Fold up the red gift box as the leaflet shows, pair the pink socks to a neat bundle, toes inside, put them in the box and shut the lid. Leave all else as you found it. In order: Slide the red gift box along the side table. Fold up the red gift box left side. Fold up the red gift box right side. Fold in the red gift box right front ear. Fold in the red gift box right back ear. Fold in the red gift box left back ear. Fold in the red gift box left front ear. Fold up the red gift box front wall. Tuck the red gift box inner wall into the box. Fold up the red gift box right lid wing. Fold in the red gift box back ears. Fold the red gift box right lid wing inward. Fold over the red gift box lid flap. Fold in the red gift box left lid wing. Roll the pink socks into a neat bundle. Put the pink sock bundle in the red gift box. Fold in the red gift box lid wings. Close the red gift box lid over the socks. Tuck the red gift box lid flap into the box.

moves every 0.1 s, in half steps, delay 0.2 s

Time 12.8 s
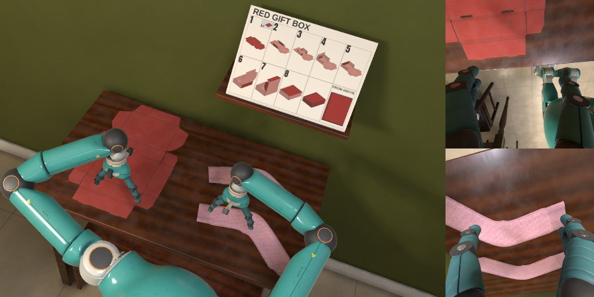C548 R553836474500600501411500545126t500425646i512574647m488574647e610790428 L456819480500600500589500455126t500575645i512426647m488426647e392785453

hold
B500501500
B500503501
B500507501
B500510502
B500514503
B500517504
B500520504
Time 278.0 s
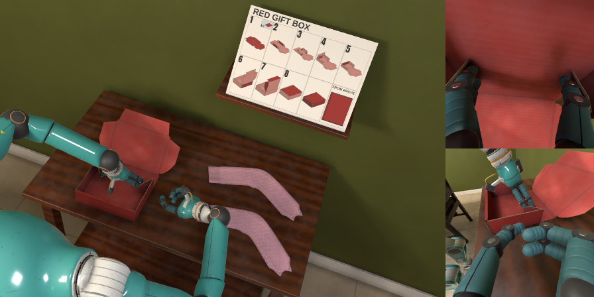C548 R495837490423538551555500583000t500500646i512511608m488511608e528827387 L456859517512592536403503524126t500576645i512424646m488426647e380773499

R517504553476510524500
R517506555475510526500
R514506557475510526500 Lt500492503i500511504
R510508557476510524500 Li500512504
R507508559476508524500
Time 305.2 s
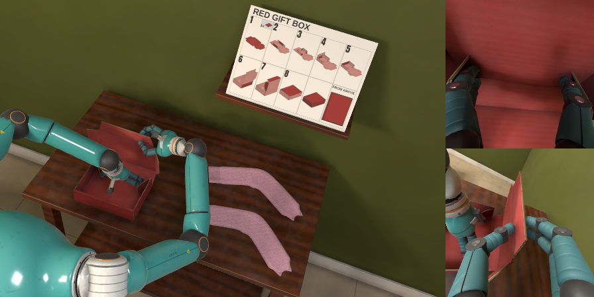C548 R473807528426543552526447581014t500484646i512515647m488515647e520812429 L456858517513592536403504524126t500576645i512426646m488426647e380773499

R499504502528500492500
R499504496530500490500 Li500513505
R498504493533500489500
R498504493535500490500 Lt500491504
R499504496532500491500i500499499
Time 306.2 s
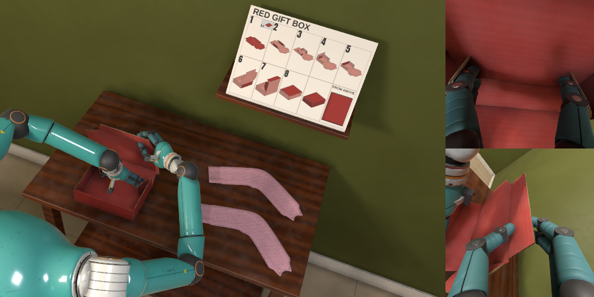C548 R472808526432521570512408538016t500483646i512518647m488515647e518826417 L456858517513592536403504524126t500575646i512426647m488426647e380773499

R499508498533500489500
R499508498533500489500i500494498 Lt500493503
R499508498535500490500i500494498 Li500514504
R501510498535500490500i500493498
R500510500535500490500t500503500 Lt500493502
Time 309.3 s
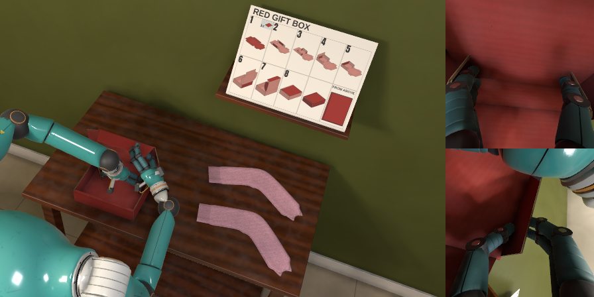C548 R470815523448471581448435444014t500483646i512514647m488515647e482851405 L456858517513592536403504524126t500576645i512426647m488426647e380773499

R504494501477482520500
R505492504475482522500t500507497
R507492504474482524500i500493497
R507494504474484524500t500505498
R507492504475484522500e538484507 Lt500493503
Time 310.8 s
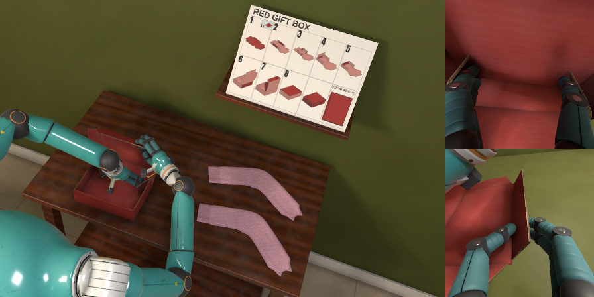C548 R471809524434503575501400504011t500485645i512511645m488515647e511836411 L456858517513592536403504524126t500575646i512426647m488426647e380773499

R504500499462500514500i500501501
R505500497463500512500t500499500i500503501
R504498493463500512500i500503501
R506492487465500512500
R517474465474500509500t500499501
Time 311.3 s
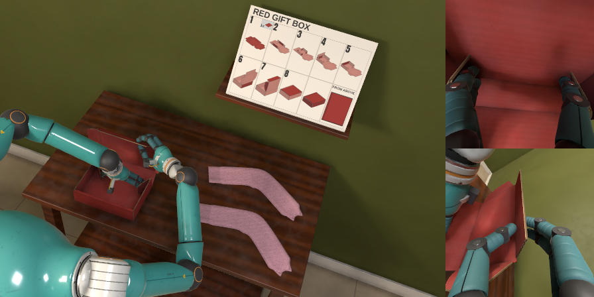C548 R472809524432520571512408537011t500486645i512512646m488515647e518828414 L456858517513592536403504524126t500575645i512426647m488426647e380773499

R526460447482498503500
R533472447488492490500
R530490457494486477500
R529504467497484470500
R528512471498482466500
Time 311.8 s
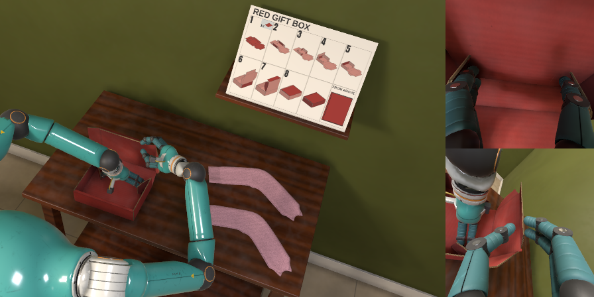C548 R477803513430532564514419556014t500484646i512514646m488515647e527820411 L456858517513592536403504524126t500575645i512426647m488426647e380773499

R526516475498482464500
R524518476498482464500
R519520479498482466500
R512524481498482466500
R503524482498482466500
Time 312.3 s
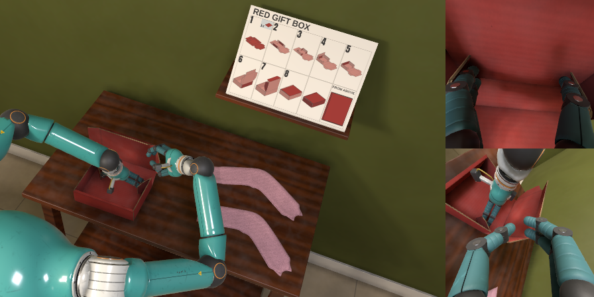C548 R484806504435555552480421557014t500484646i512514646m488515647e534810409 L456858517513592536403504524126t500575645i512426647m488426647e380773499

R497524482498484466500 Lt500494502
R489524480498484466500
R484526476496482465500
R481528473496482465500
R479530473498484466500
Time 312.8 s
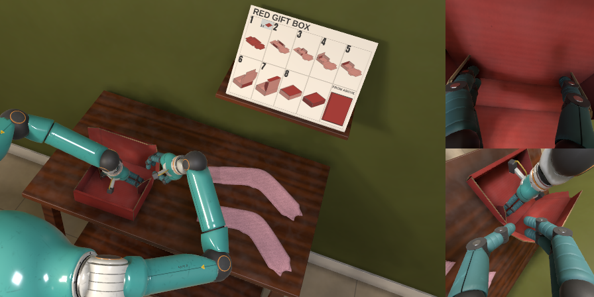C548 R484814498450576541444436552014t500484646i512514646m488515647e536802411 L456858517513592536403504524126t500575645i512426647m488426647e380773499

R477534472498484466500 Lt500494503
R477538472498482466500 Lt500493503
R476542476498482466500
R476548482498482466500
R476558491497484468500
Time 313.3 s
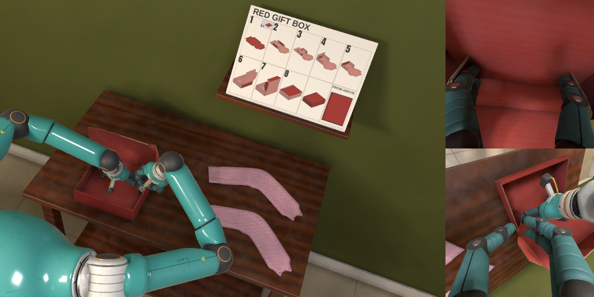C548 R479822490469589533421457544014t500484646i512514646m488515647e536800414 L456858517513592536403504524126t500575646i512426647m488426647e380773499

R476568497497484470500
R479562502499488475500 Lt500494502
R484546506501492484500
R491526503498496491500
R498510501499498498500
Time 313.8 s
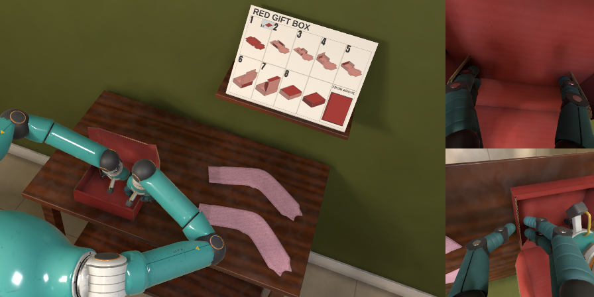C548 R473837488492595529407482532014t500484646i512514646m488515647e531803422 L456858517513592536403504524126t500575646i512426647m488426647e380773499

hold
hold
hold
R504520501
R506536502
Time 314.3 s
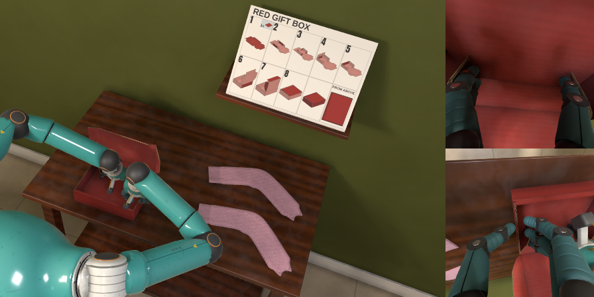C548 R472840488495596529406486530014t500484646i512514646m488515647e529804424 L456858517513592536403504524126t500575645i512426647m488426647e380773499

R506538502
R503530505
R501526504
R501524504
R501516502
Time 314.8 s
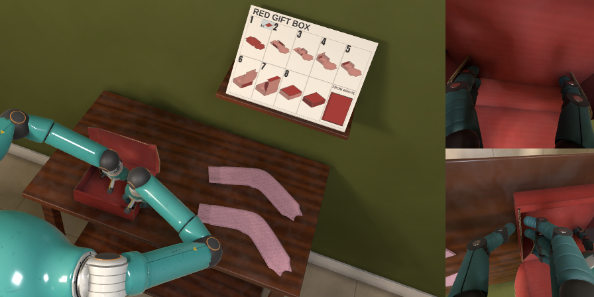C548 R473847488495596528406486530014t500484646i512514646m488515647e529807421 L456858517513592536403504524126t500575645i512426647m488426647e380773499

R501508502
hold
hold
Rt500505500i500496500m500495500
Rt500506500i500495500m500494500
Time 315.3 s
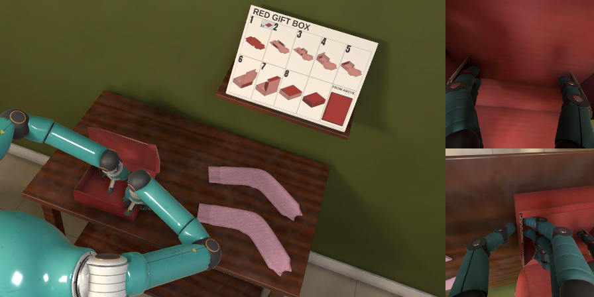C548 R473850488495596529406486530014t500484646i512514646m488515647e529808421 L456858517513592536403504524126t500575645i512426647m488426647e380773499

Rt500506500
Rt500506500i500495500m500494500
Rt500506500i500495500m500494500
Rt500501499i500495500
Rt500503498i500499499m500497498
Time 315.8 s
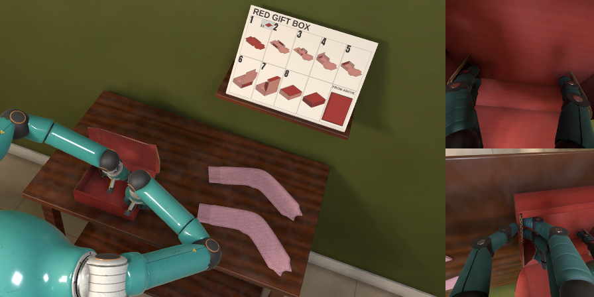C548 R473850488495596528406486530001t500490646i512509647m488509647e529808421 L456858517513592536403504524126t500575645i512426647m488426647e380773499

Rt500507496i500497498m500495497 Li500511504
Rt500511495i500496497m500493496
Rt500513494i500493497m500491496
Rt500519491i500488495m500486494
Rt500521488i500486493m500483491
Ri500486493
hold
Rt500520489i500486493
hold
Li500511503
hold
R499498502
R499496502
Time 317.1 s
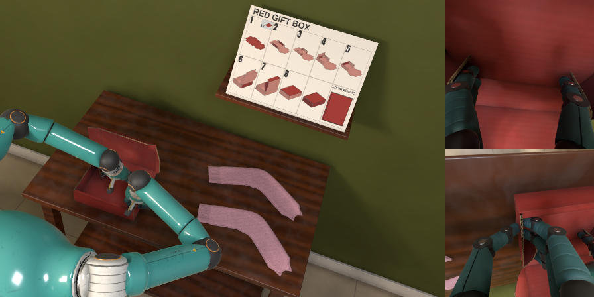C548 R473851488495596528406486530000t500493645i512507646m488507647e529808421 L456858517513592536403504524126t500575645i512426647m488426647e380773499

hold
hold
L497512497
L497502497
L499490502498500506500i500511504
R500500500 L503480511
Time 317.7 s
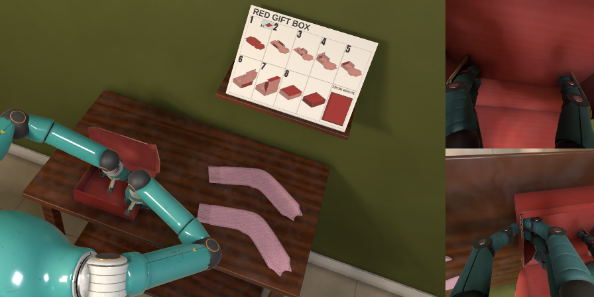C548 R473850489495596528406486530000t500493645i512507646m488507647e529808421 L456858517512592536403503524126t500574646i512426646m488426647e380773499

L505466512501502504500t500502499
L504458507499504502500t500505498i500495498
L497460503498508501500i500491497
L491466502496510501500i500489496
L487468500494512498500
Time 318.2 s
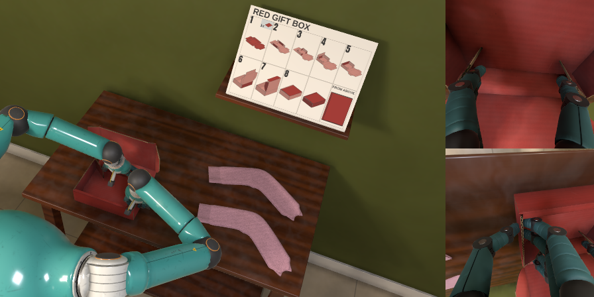C548 R473850489495596528406486530000t500493645i512507646m488508647e529808421 L457850519510593535404501526125t500573646i512435649m488426647e380769499

L489470501494510498500i500494498
L494482500t500501500
Li500499500
L500502500500502500500
Li500502501
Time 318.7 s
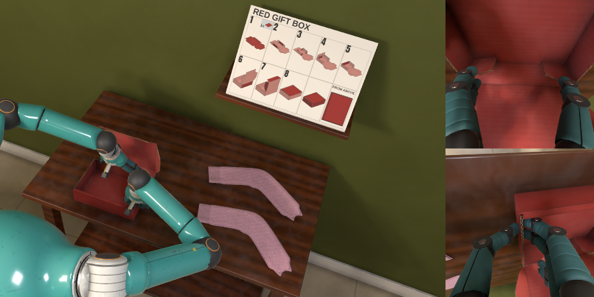C548 R473850489495596528406486530000t500493645i512507646m488508647e529808421 L454843519513594531406502534126t500575646i512424646m488426647e374765501

hold
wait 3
L500502500
hold
hold
hold
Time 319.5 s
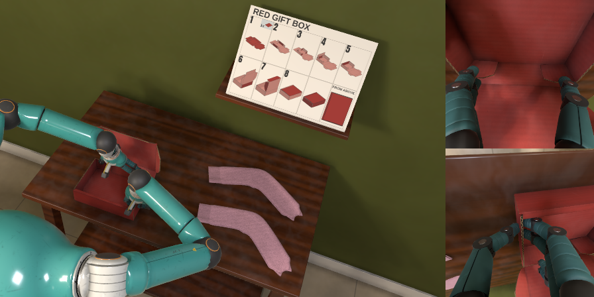C548 R473850489495596528406486530000t500493645i512507646m488508647e529808421 L454844519514594531406502534126t500575646i512426647m488426647e374765501

L496498499500504500500t500492500i500508500m500509500e494490500
L490494499500508500500t500488500i500512500m500512500
L482488499501512498500m500511499
L478486496501516498500t500491499i500510499m500510499
L476484497501518498500t500493500i500510500m500511500
L476484497501518498500t500494500i500511500m500512500
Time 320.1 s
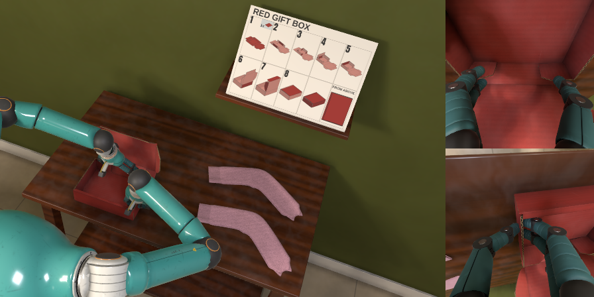C548 R473850489495596528406486530000t500493645i512507646m488508647e529808421 L452842519516594530408503539110t500565646i512437647m488437647e371763501

L475486499501518498500t500494500i500511500m500513500
L475486501502518499500t500493500i500511500m500512500
L477486501502518499500t500493500i500511500m500512500
L477486501501518498500t500492500i500512500m500512500
L476488503501518498500t500492500i500512500m500512500
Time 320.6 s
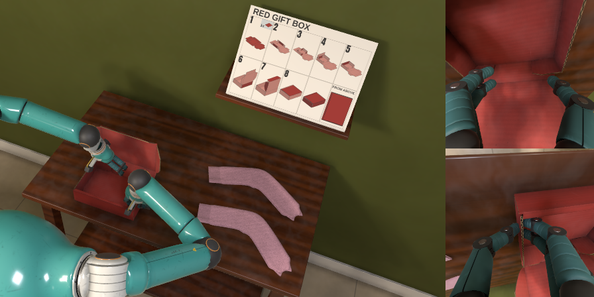C548 R473850489495596528406486530000t500493645i512507646m488508647e529808421 L446838518523593529416504554084t500555646i512452647m488454646e361760502

L477490506501518498500t500491500i500512500m500512500
Rt500519490m500482491 L478490510501518498500t500491500i500512500m500512500
L476490510501518498500t500491500i500512500m500512500
L476492511501518498500t500489500i500513500m500512500
L475492513502518499500t500488500i500513500m500510500
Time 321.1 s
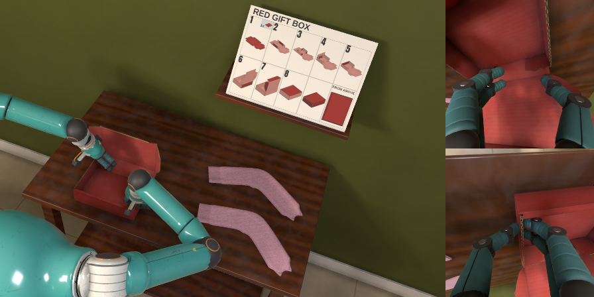C548 R473850489495596528406486530000t500493645i512507646m488508647e529808421 L440835520529592525427505568055t500543646i512469647m488471647e350758502

L473492515501518498500t500487500i500506500m500505500
L473492515501518498500t500487500i500505500m500504500e464494493
L473494515501518498500t500487499e469492493
L473494515502518499500t500492497i500508497m500508498
L470492516502518499500t500496500i500501500m500501500
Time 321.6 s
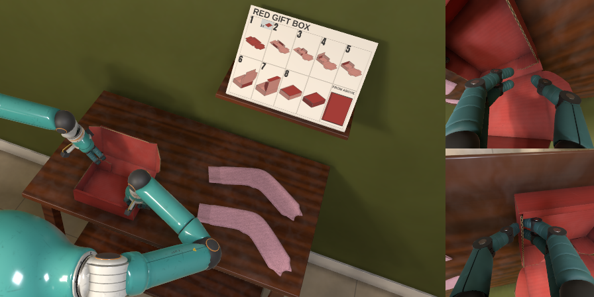C548 R473850489495596528406486530000t500493645i512507646m488507647e529808421 L433832523535591521439505579025t500525646i512483647m488483647e341757501

L471494514501518498500t500493498i500506498m500505498
L473494515501518498500t500485494i500510496m500510496
L474494517501518498500t500499500i500500499m500499500
L474494517501518498500t500504502i500495502m500495502
L474496515501518498500i500492503
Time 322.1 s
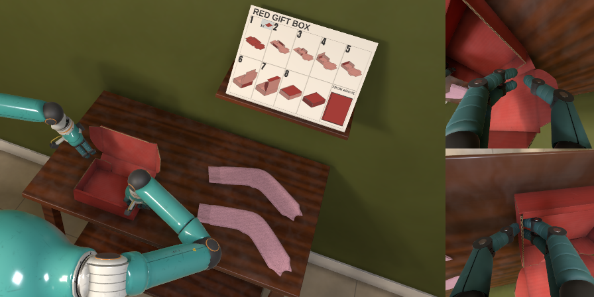C548 R473850489495596528406486530000t500493645i512507646m488507647e529808421 L426830527540590516454505589005t500512643i512490645m488490645e332757499

L475496513501518498500
L477496514502518499500
L481498513502518499500
L483498514501518498500
L485500514501518498500
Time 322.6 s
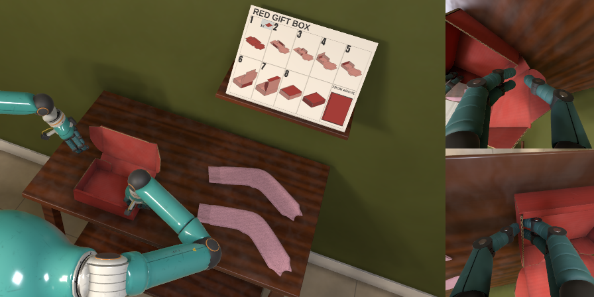C548 R473850489495596528406486530000t500493645i512507646m488507647e529808421 L419829532544589510469504595013t500516645i512486646m488486647e326759497

L487500517501518498500
L490500520501518498500
L493498523501518498500
L494500525502518499500
L496500526502518499500
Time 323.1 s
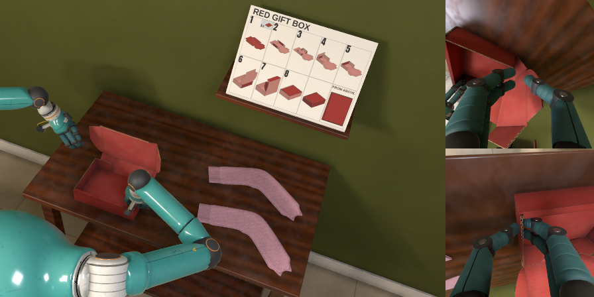C548 R473850489495596528406486530000t500493645i512507646m488507647e529808421 L415828536547588503486504599013t500516645i512485646m488486647e324762497

L498498529501518498500
L499500531501518498500e524510509
L503500532501518498500e530510511
L505500531502518499500e532512512
L503502524502514499500
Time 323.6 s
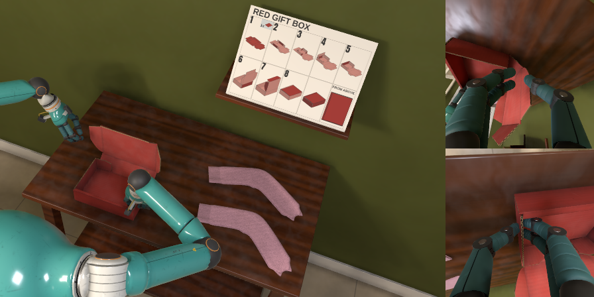C548 R473850489495596528406486530000t500493645i512507646m488507647e529808421 L415828543548587496503503600013t500516645i512485646m488486647e328766499

L503498518501510498500
L502500509
hold
L500500500
hold
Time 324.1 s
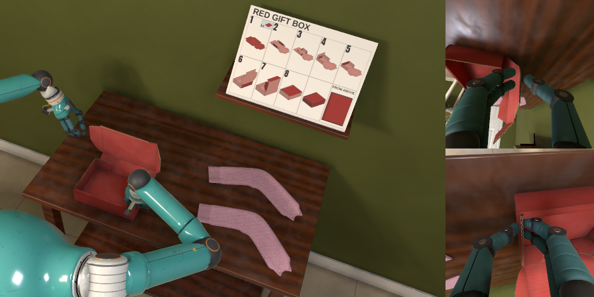C548 R473850489495596528406486530000t500493645i512507646m488507647e529808421 L416828549549587491515502599013t500516645i512485646m488486647e334769501

hold
hold
L499498502
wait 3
L515500498502498501500
L528500496502496501500
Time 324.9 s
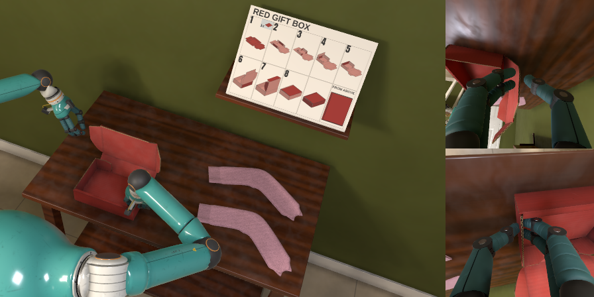C548 R473850489495596528406486530000t500493645i512507646m488507647e529808421 L416828549549587491514502599013t500516645i512485646m488486647e334769501

L535500496500496500500
L532502497500494500500
L526502495500490500500
L521502494500484500500
L517502493500482500500e500488500
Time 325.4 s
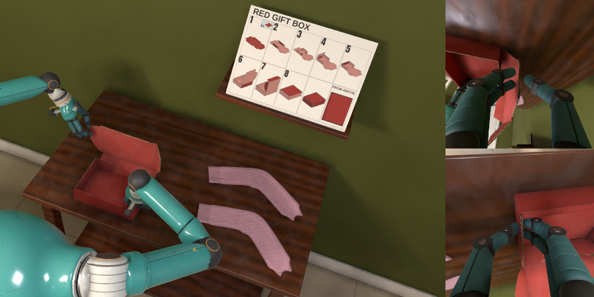C548 R473850489495596528406486530000t500493645i512507646m488507647e529808421 L423828548549587494510501599013t500516645i512485646m488486647e338769502

L517502493500480500500e500486500
L512502493501474498500e492484498
Ri500485493m500481490 L506504494499470498500
L504500495499468498500
L502502494498466499500
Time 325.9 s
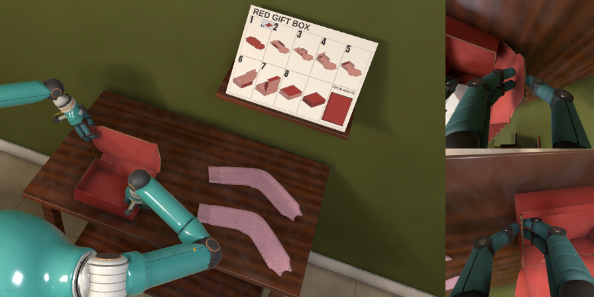C548 R473850489495596528406486530000t500493645i512507646m488507647e529808421 L427829547550587504490501599013t500516645i512485646m488486647e338766501

L502500492498464499500
L501500490498464499500
L501500490500466500500e497472495
L501500490500466500500e505472497
L502500488500464500500e507470496
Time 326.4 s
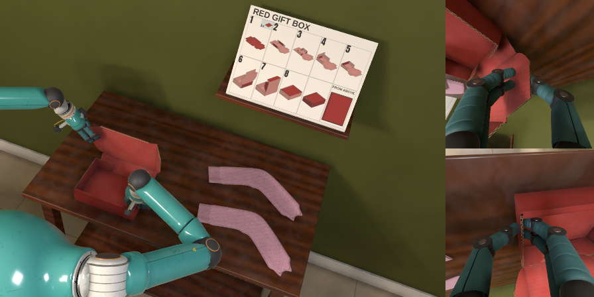C548 R473850489495596528406486530000t500493645i512507646m488507646e529808421 L428829545547587518459503591015t500517645i512485646m488485647e335761500

L503500489500464500500e511480499
L505498489501464498500e515482500
L503502489500464500500t500497499
L505496491502462501500t500496499m500502499
L507500492500462500500
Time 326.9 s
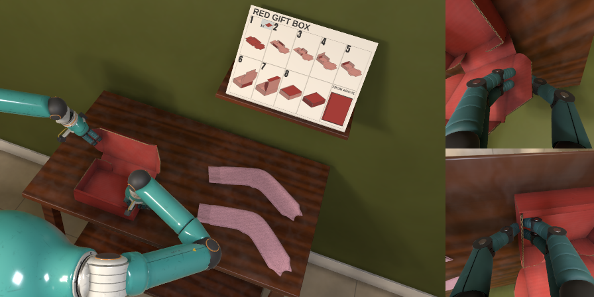C548 R473850489495596528406486530000t500493645i512507646m488507646e529809421 L428829542539586532433503574017t500519646i512485646m488483647e337755500

L507500490500462500500t500495499m500503499
L507498490500464500500m500504499
L509500490500464500500t500494498
L509500492500464500500m500505499
L509500492500464500500t500494498
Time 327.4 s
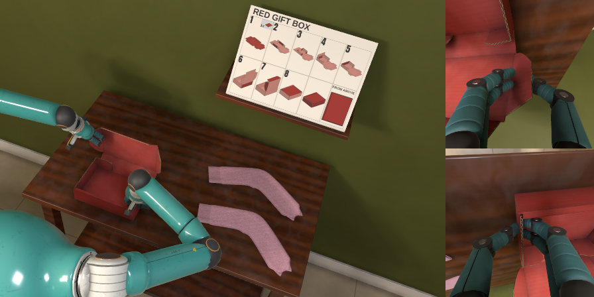C548 R473850489495596528406486530000t500493645i512507646m488507646e529808421 L429829540526587543412502548017t500518646i512485646m488483647e343753500

L511500493500462500500t500494498m500506498
L511500493500464500500e544494501
L511500493502464501500t500494498m500506498
L510500495502464501500t500493498m500507498
L512500495501464498500
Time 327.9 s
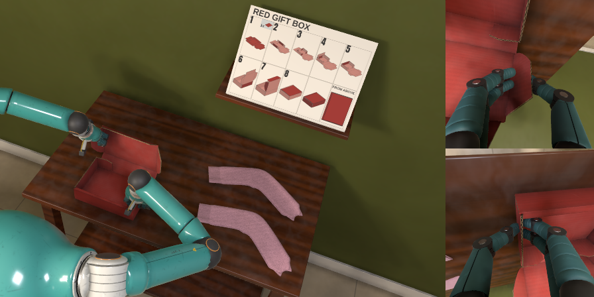C548 R473850489495596528406486530000t500493645i512507646m488507646e529808421 L431829538510587549401502517016t500517646i512485646m488483647e353752501

L512500495502466494500
L509502497505466491500t500494498m500508498
L509502497508466488500
L509502497508468486500
L509504497511470485500m500509497e520502498
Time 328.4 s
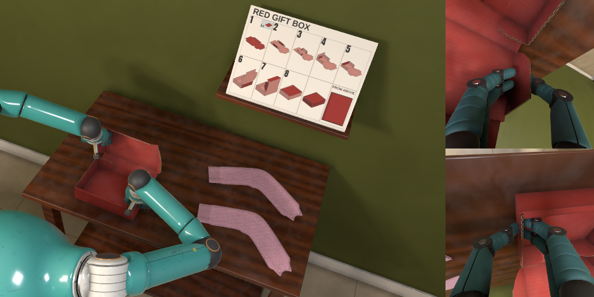C548 R473850489495596528406486530000t500493645i512507646m488507646e529808421 L433829537498585552401507485014t500516646i512485646m488483647e363753501

L511506499512472483500t500495498
L511504499512472481500m500509497
L509508498514472481500
L509506498515474479500t500496498
L509506498515478479500m500509496
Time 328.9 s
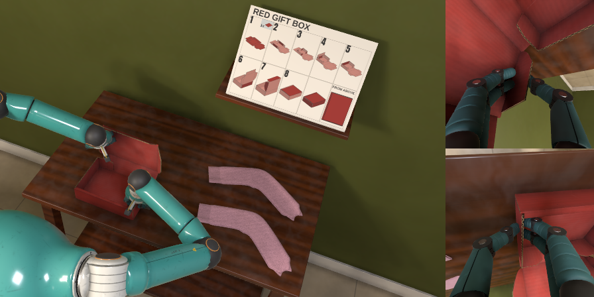C548 R473850489495596528406486530000t500493645i512507646m488507646e529808421 L436830536496580559411524461013t500515645i512485646m488484647e368755501

L506504500510486486500t500497499
hold
Lt500498499
Lt500498499
hold
L498498501496504505500t500498500
L496496501493510508500t500498500
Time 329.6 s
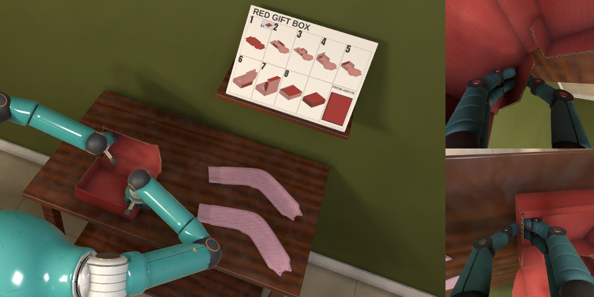C548 R473850489495596528406486530000t500493645i512507646m488507646e529808421 L438831536496576565420537452013t500515645i512485646m488485647e370758501

L492494500490518514500t500498500
L490494499487522517500
L489494501486524519500
Rt500518491i500484492 L491494503486526519500m500506497
L493494504488528517500m500505498e492484498
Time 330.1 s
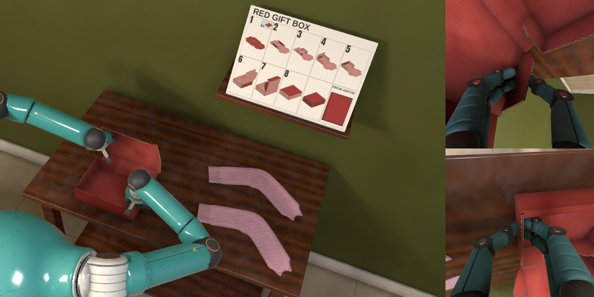C548 R473850489495596528406486530000t500493645i512507646m488507646e529808421 L436830536497580560412526461013t500517646i512485646m488487646e367756501

L491496503491530516500
L489498503495532511500m500503499
L488500505495534509500t500496499
L488498507496534507500m500502500
L488500505496534505500m500501500
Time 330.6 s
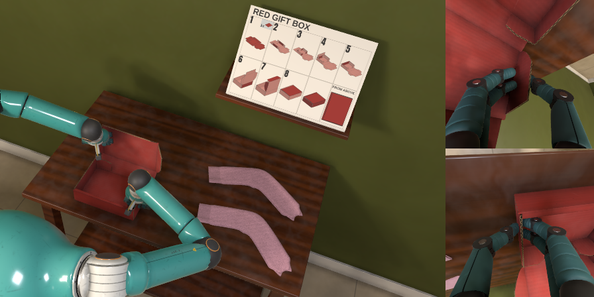C548 R473850489495596528406486530000t500492645i512506646m488507646e529808421 L434829537500584554402509485013t500517646i512485646m488488645e363753501

L489500503496534505500
L491500503498534508500m500501500
L493498504498536506500t500498499m500500501
L493500504499536504500m500499501e470492497
L491500503499536502500t500499499
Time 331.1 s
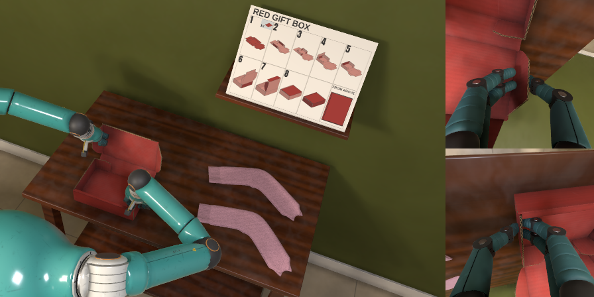C548 R473850489495596528406486530000t500492645i512506646m488507646e529808421 L431829538511586550402503517011t500515645i512485646m488488645e354752501

L493498502499536502500t500500499m500499500
L494498500499536502500t500501500m500499500
L492500498499536502500t500502500m500498500
L488500498499534502500t500502501
L484498497499532502500
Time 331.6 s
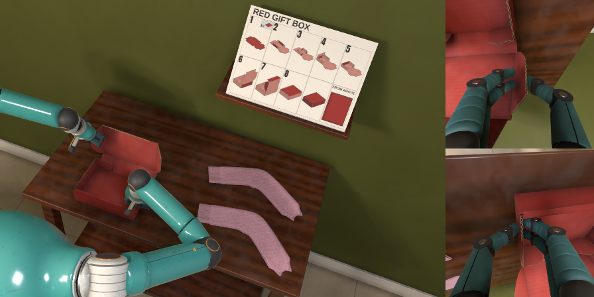C548 R473850489495596528406486530000t500492645i512506646m488507646e529808421 L429829539525587543413501549011t500514644i512485646m488486646e345751500

L472496483498526501500
L459494471498518499500
L459494471500510500500
L469496478
L487498488500502500500e490488493
